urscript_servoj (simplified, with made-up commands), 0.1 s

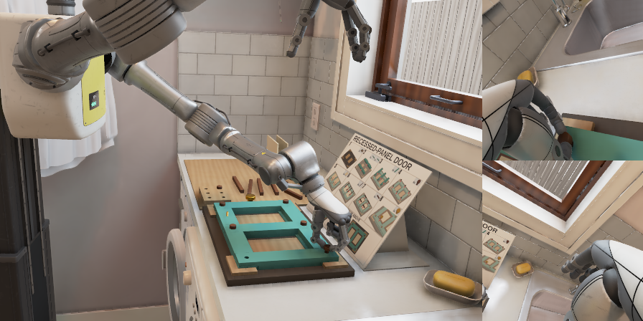R joints 79 74 -38 94 -104 96 -140, 625 -317 528, 0 0 -100, 99 -11 0, 104, tips 9 -10 133, 25 112 135, 7 113 135, -11 113 131. L joints 58 0 -61 57 33 -52 32, 715 -172 54, 0 0 -100, -80 60 0, 2, tips 18 -38 121, 21 -64 122, 7 -48 70, -11 -46 62. Torso joints 915. Base. Camera 423 -1147 560, 7 96 -28, 100 -6 5
right: servoj([1.3831, 1.2966, -0.6593, 1.6357, -1.8204, 1.6690, -2.4515])
right: rq_move(0)
right: set_thumb([0.009, -0.010, 0.133])
right: set_index([0.025, 0.112, 0.135])
right: set_middle([0.007, 0.113, 0.135])
right: set_ring([-0.011, 0.113, 0.131])
left: servoj([1.0180, 0.0048, -1.0650, 0.9944, 0.5707, -0.9133, 0.5498])
left: rq_move(250)
left: set_thumb([0.018, -0.038, 0.121])
left: set_index([0.021, -0.064, 0.122])
left: set_middle([0.007, -0.048, 0.070])
left: set_ring([-0.011, -0.046, 0.062])
set_torso([0.915])
set_base([0.000, 0.000, 0.0000])

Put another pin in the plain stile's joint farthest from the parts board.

right: servoj([1.3828, 1.2948, -0.6603, 1.6305, -1.8215, 1.6676, -2.4550])
left: servoj([1.0149, -0.0099, -1.0713, 0.9562, 0.5720, -0.8870, 0.5415])
left: rq_move(255)
left: set_thumb([0.020, -0.065, 0.109])
left: set_index([0.024, -0.039, 0.107])
left: set_middle([0.007, -0.048, 0.068])
left: set_ring([-0.011, -0.047, 0.061])
set_base([0.000, 0.000, 0.0001])
